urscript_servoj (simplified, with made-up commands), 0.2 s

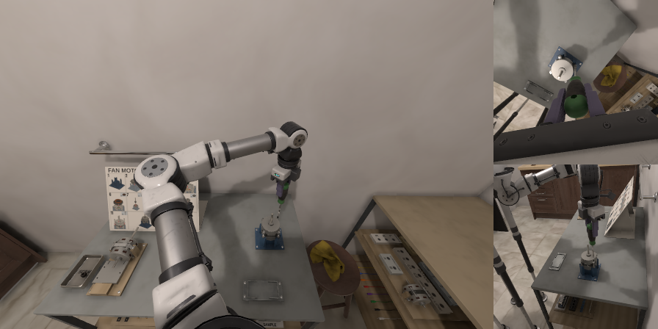R joints -22 102 82 104 76 94 63, 653 -252 272, 0 0 -100, 55 -84 0, 31. Torso joints 659. Base. Camera 256 -20 707, 79 -19 -58, -23 -97 0
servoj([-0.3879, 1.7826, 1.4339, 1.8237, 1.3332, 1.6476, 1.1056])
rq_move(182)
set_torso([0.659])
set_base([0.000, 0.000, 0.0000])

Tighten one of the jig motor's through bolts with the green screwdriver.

servoj([-0.3959, 1.8239, 1.4636, 1.8230, 1.2992, 1.6088, 0.5773])
rq_move(204)
